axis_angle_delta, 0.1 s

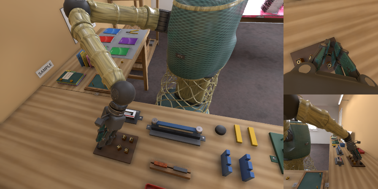R 825 11 64, 56 -13 -82, -24 -97 -1, 17. Camera 896 328 612, -48 -47 -74, -64 77 -8

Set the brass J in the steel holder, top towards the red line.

position: 0.0 0.0 1.5; gripper: 1.1
